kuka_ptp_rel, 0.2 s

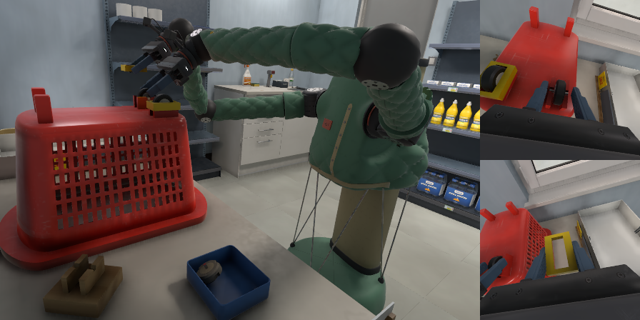R joints 78 27 -44 99 -136 92 36, 927 -109 362, 78 17 -60, 21 -98 0, 45. L joints 115 31 -100 101 59 -82 -96, 904 75 317, 77 17 -61, 21 -98 0, 46. Torso joints 453. Base. Camera 1005 909 411, -40 -86 -33, -91 40 7

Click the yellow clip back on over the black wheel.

R: PTP_REL {A1 -0.14, A2 0.06, A3 -0.02, A4 0.13, A5 -0.07, A6 -0.06, A7 0.06}
R: GRIP(35.6)
L: PTP_REL {A1 0.56, A2 -0.04, A3 -0.20, A4 -0.06, A5 0.51, A6 0.04, A7 -0.12}
L: GRIP(49.8)
SET_torso({t1 1.9})
